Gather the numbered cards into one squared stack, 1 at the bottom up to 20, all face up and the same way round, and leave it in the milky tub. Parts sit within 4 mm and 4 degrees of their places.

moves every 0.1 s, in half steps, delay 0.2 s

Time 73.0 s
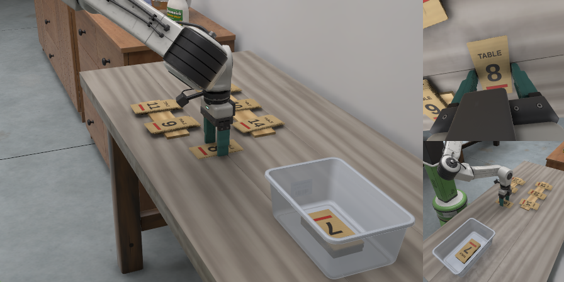C526 R505671595500600500540500408075e494584515

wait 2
R498488502
R494476506
R483468517
R469466531498498500500
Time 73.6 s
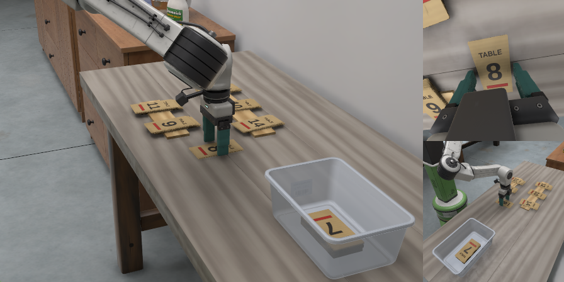C526 R504670596500600500540500408075e494584515

R452472548
R440482560500496500500e524518551
R434492566e522528561
R432498566500496500500e518534567
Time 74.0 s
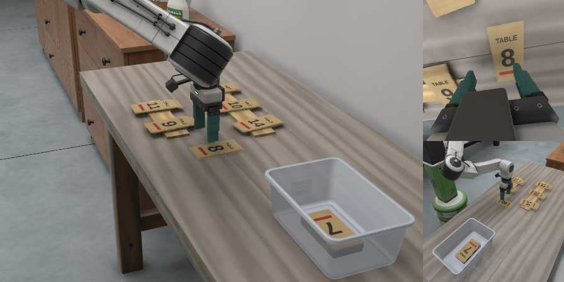C526 R496664603500600500541499409075e497584519

R430500566e514538572
R434500564500496500500
R444500556
R453500544
